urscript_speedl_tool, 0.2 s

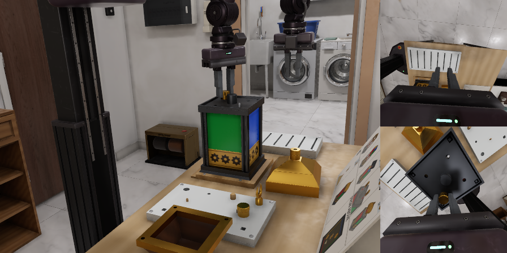R 84 189 917, 0 100 0, -89 0 -46, 24. L 309 169 1054, 0 100 0, 88 0 -47, 18. Base. Camera 376, -2 29 96, 100 6 0

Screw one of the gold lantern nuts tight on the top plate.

speedl(in_tool([0.000, 0.006, 0.000, -0.02, -0.03, 2.02]), a=5) # right
rq_move(255) # right
speedl(in_tool([0.000, 0.000, 0.000, 0.00, 0.00, 0.00]), a=5) # left
rq_move(214) # left
set_base([0.000, 0.000, 0.00])
